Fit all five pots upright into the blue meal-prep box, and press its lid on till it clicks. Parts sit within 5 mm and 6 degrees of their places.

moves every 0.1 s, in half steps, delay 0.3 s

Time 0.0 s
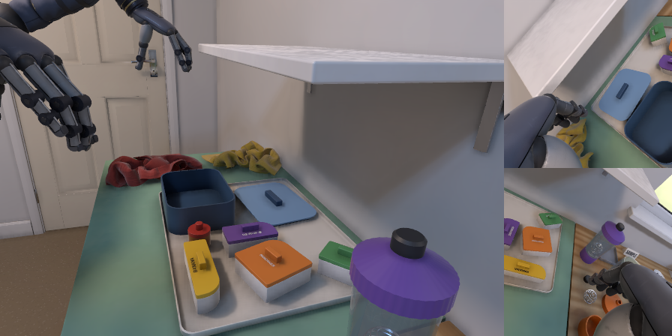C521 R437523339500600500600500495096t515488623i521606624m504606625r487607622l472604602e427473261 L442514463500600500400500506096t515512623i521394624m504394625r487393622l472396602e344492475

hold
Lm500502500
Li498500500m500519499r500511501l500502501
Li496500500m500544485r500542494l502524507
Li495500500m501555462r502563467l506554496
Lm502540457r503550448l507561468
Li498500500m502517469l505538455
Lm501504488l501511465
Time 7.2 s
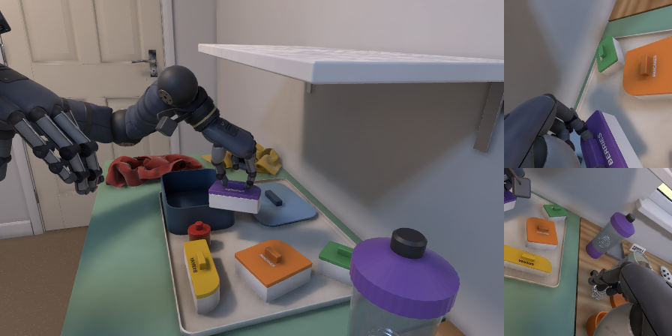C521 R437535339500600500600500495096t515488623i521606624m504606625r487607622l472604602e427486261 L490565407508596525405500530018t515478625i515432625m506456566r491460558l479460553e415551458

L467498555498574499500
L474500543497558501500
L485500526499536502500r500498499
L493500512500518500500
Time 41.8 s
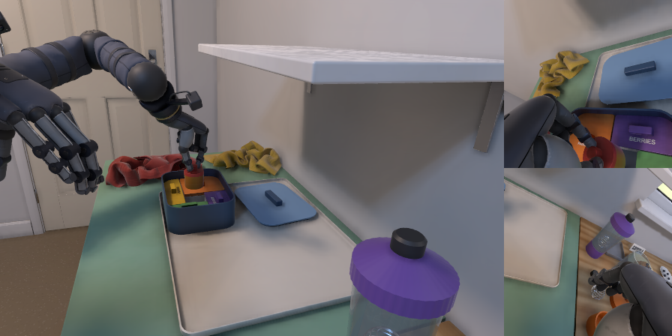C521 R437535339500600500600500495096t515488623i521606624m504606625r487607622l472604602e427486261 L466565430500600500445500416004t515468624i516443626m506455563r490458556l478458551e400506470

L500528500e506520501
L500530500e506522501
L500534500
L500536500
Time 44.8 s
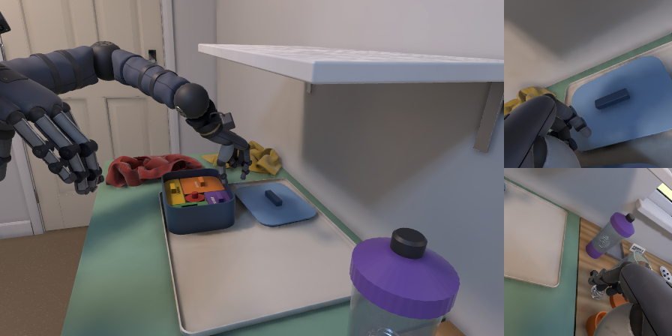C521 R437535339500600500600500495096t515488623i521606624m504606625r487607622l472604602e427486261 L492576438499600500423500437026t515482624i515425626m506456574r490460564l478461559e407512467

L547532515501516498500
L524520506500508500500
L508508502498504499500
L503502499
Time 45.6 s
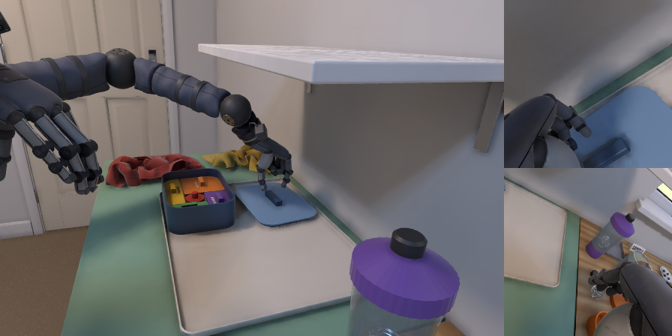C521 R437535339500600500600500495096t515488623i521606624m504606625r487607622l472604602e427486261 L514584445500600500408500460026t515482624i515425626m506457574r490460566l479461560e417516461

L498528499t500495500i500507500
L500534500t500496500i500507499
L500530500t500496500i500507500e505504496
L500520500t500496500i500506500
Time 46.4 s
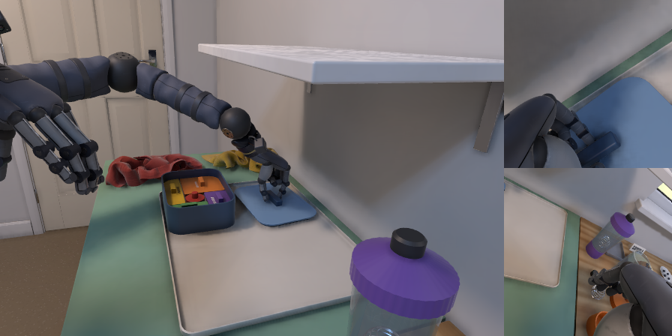C521 R437535339500600500600500495096t515488623i521606624m504606625r487607622l472604602e427486261 L514591444500600500408500460012t515474624i515437626m506456574r490460566l479461560e419518460

Lt500495499i501506498m500500499
L498500499t501490497i502512496m500500497r500499498l501499498
L500494500t501486495i502516494r500500497
L500482500m500500497r500500497l501500497
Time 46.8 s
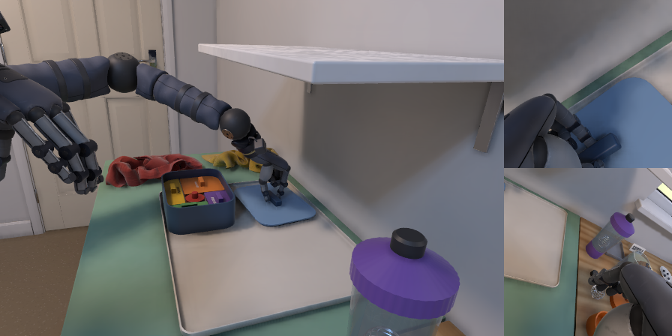C521 R437535339500600500600500495096t515488623i521606624m504606625r487607622l472604602e427486261 L514591444500600500408500460007t515471625i516441626m506456574r490460566l479461560e419518460

L500454500t501484495i503516494m500500497r500500497l501500497
L497430498m500500497r500500497
L482422495m500500497r500500497l500500498
L464430491500502500500m500500497r500499497l500500498
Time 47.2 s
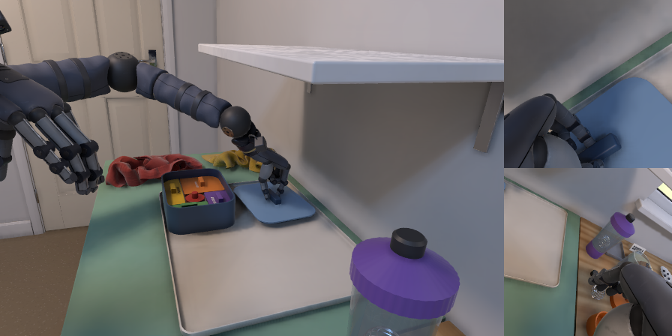C521 R437535339500600500600500495096t515488623i521606624m504606625r487607622l472604602e427486261 L514589445500600500408500460006t515470624i516443626m506456571r490460563l479461557e418518460

L435454489500504500500e446480534
L411478482500506500500t502484496m500500497r500499497l500499498
L397494479500506500500
L393500479500506500500m500500497r500499498l500499498
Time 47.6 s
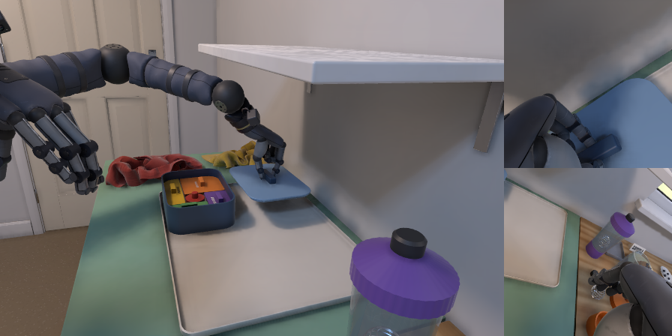C521 R437535339500600500600500495096t515488623i521606624m504606625r487607622l472604602e427486261 L509574443501600500408500461006t514470624i516443626m507456567r490459559l479460554e413513463

L391500478499506502500
L391500478499506502500
L403500480499506502500t503484495m500499499r499499499l500499499
L420500483501506503500
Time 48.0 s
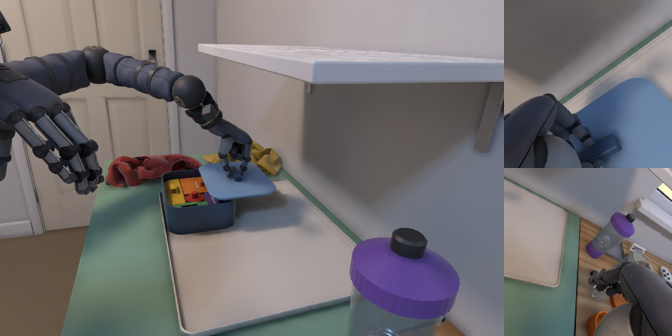C521 R437535339500600500600500495096t515488623i521606624m504606625r487607622l472604602e427486261 L487573439501600500406501465006t514470625i516443626m507456564r490458557l478459552e397515473

L449500490
L473500494
L490500497
hold
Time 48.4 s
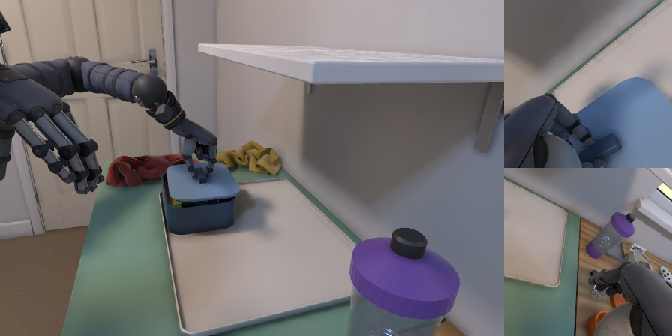C521 R437535339500600500600500495096t515488623i521606624m504606625r487607622l472604602e427486261 L468573435501600500405501469006t515470624i516443626m507455563r490457556l478458551e382522478

hold
L503506499500498500500
L503512499500494500500
L502512501
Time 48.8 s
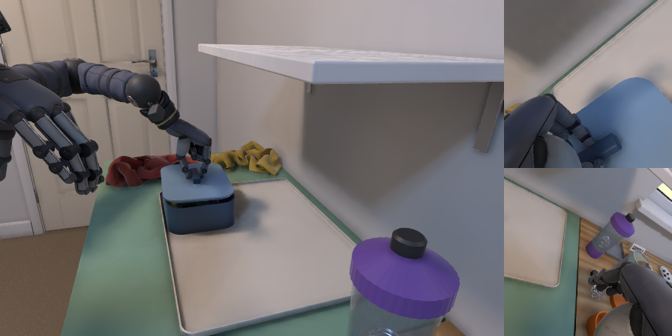C521 R437535339500600500600500495096t515488623i521606624m504606625r487607622l472604602e427486261 L466573435500600500405500469006t515470624i516443626m507455563r490457556l478458551e379523479

L502510501
L500510500
L498508499
L500504500
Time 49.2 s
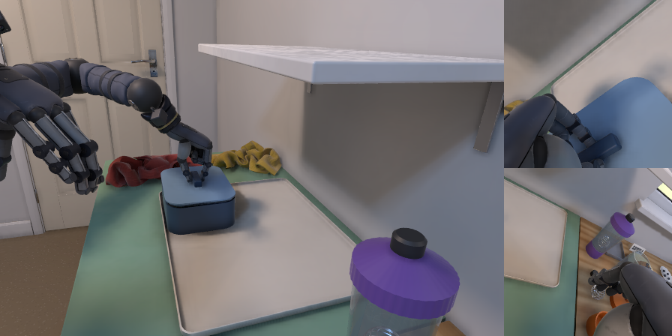C521 R437535339500600500600500495096t515488623i521606624m504606625r487607622l472604602e427486261 L466575435500600500406500466006t515470624i516443626m507455563r490457556l478458551e380523479

L500504500
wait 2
L500508500
L500514500
L500520500
L498526499
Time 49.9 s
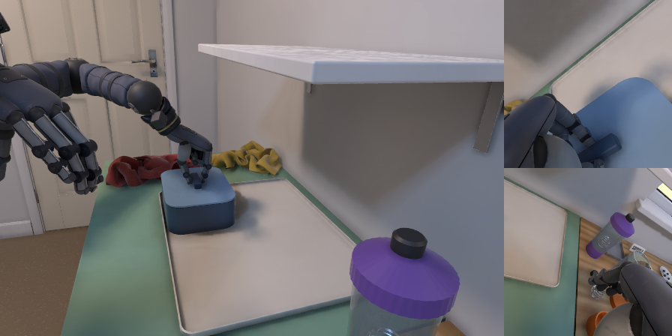C521 R437535339500600500600500495096t515488623i521606624m504606625r487607622l472604602e427486261 L466576435500600500406500466006t515470624i516443626m507455563r490457556l478458551e380523479

L500534500501500503500
L500540500
L499546502
L499550502
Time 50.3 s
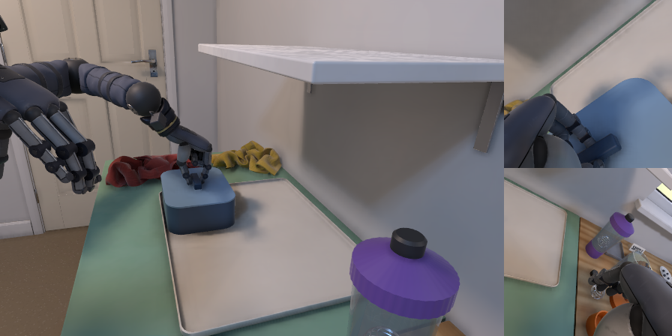C521 R437535339500600500600500495096t515488623i521606624m504606625r487607622l472604602e427486261 L466577435502600501406502466006t515470624i516443626m507455563r490457556l478458551e380523479

L499554502
hold
L499556502
hold
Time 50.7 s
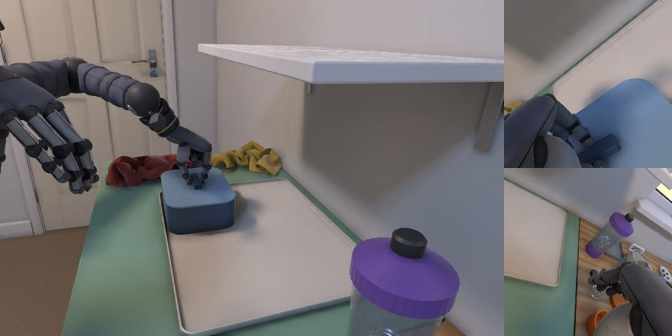C521 R436535338500600500600500495096t515488623i521606624m504606625r487607622l472604602e427486261 L466577435502600501406502466006t514471624i516443625m507455563r490457556l478458551e380523479

hold
L499544502
L499532502
L499518502
L498506499
L498498499
L498494499t501484496
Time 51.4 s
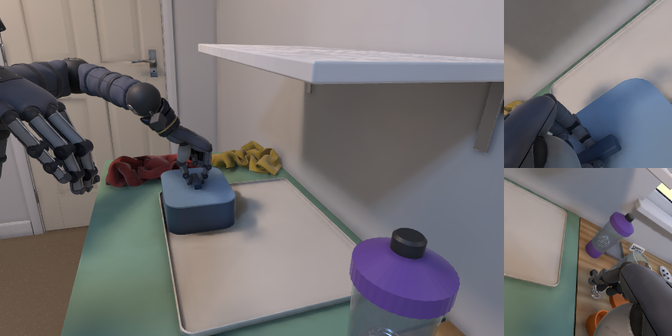C521 R436535339500600500600500495096t515488623i521606624m504606625r487607622l472604602e427486261 L466577435501600501406502466007t515471624i516444625m507455563r490457556l478458551e381523479

L500492500
hold
L501494498
hold
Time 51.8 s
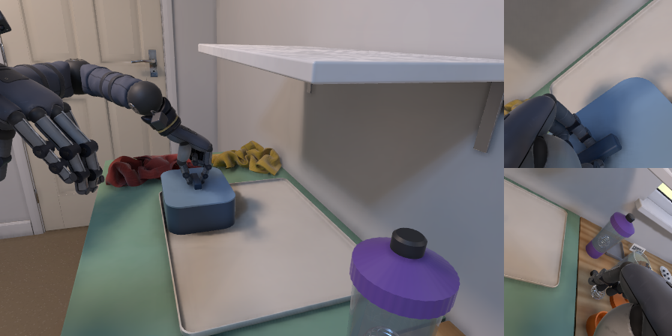C521 R437535339500600500600500495096t515488623i521606624m504606625r487607622l472604602e427486260 L466576435500600501406500466006t515470624i516443626m507455563r490457556l478458551e381523479

Lt501488497i502512496
L500498500t500496499i500504499
L500500500t500501500i500499500
Lt500502500i500498500
Lt500503500i500497500
L498500499t500504500i499496500
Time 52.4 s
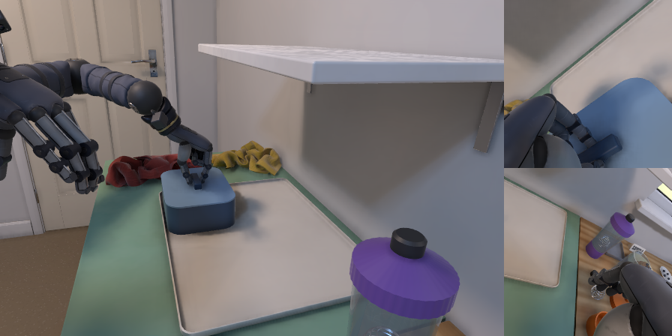C521 R437535339500600500600500495096t515488623i521606624m504606625r487607622l472604602e427486261 L466576435500600501406500466007t515471625i517443626m507455563r490457556l478458551e381523479

L498498499t500510500i499486500m500501505r500500503l501502504
L498496499t500517500i499479500m500501504r500501504l500501503
L500492500t500522499i499474499m500501507r500502507l501502506
L500482500t500525499i499474499m500500506r500501503l500501503
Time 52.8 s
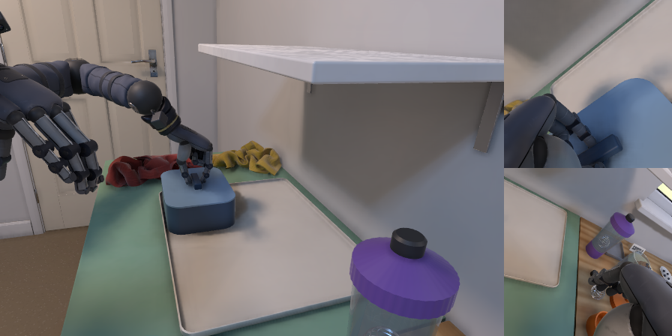C521 R437535339500600500600500495096t515488623i521606624m504606625r487607622l472604602e427486261 L466576435500600501406500466012t515475625i516439626m507455563r490457556l478458551e381523479

L497470498t500522498i500475498m500500506r500500502l500500503
L487458490r500500502l500500502
L477448480m500500502
L463444472r500500502
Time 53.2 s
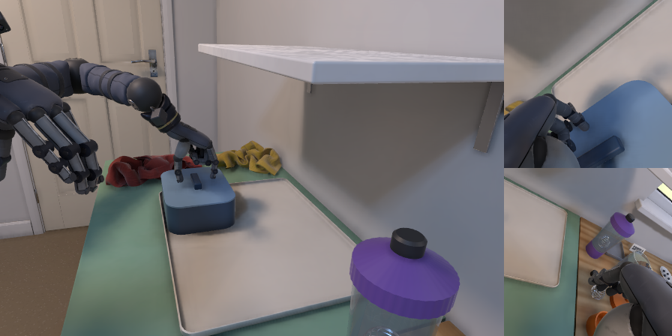C521 R437535339500600500600500495096t515488623i521606624m504606625r487607622l472604602e427486261 L466574435500600501406500466050t515498625i515410626m507456570r490459562l478461556e380523479

L455446466r500500502l501500501
L453454465
L459464468
L472478477r500501501
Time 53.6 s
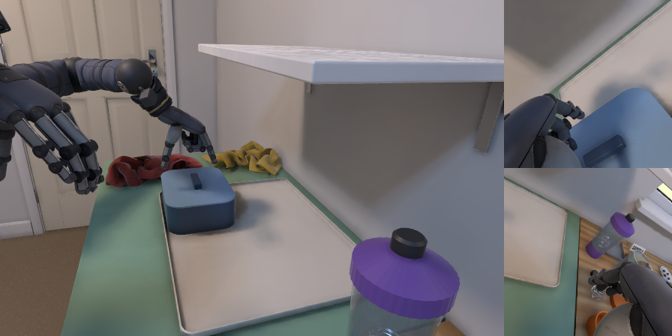C521 R437535339500600500600500495096t515488623i521606624m504606625r487607622l472604602e427486261 L461563431500600501406501466072t515512623i515395624m507456574r490459564l478461558e379522479

L486490488
L495496497
hold
hold
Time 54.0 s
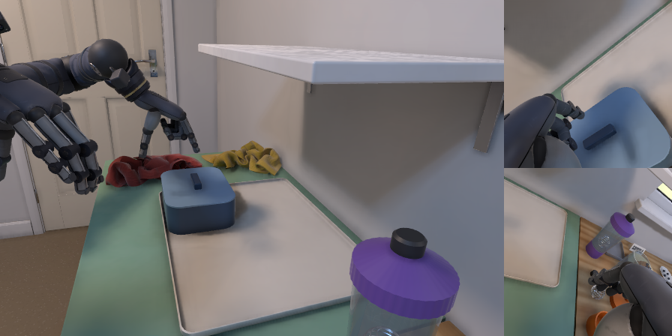C521 R437535339500600500600500495096t515488623i521606624m504606625r487607622l472604602e427486261 L453555425500600501406501466072t515512623i515394624m507456574r490459565l479461559e379521479

hold
hold
hold
hold
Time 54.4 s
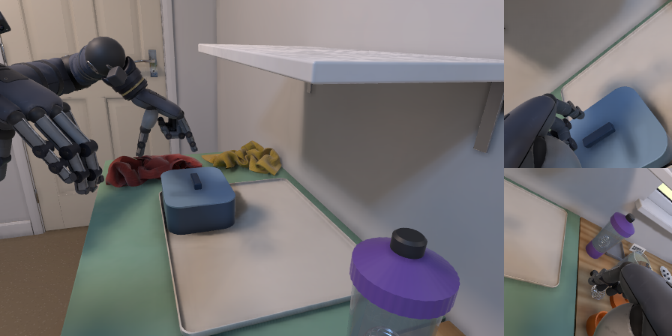C521 R437535339500600500600500495096t515488623i521606624m504606625r487607622l472604602e427486261 L452555424500600501406500466071t515512623i515394624m507456574r490460566l479461559e379521479

hold
hold
hold
hold
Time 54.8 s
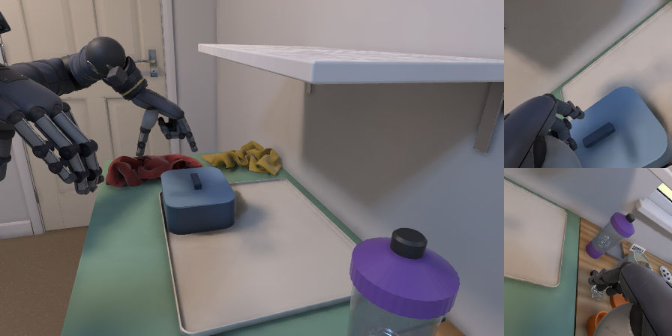C521 R437535339500600500600500495096t515488623i521606624m504606625r487607622l472604602e427486261 L452555424500600501406500466071t515512623i515394624m507456574r490460566l479461559e379521479

hold
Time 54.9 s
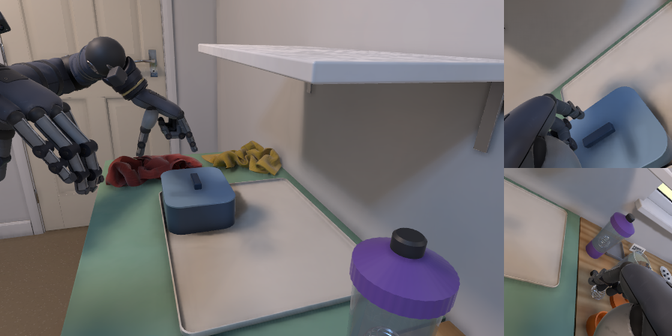C521 R437535339500600500600500495096t515488623i521606624m504606625r487607622l472604602e427486261 L452555424500600501406500466071t515512623i515394624m507456574r490460566l479461559e379521479

hold
hold
hold
hold
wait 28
done
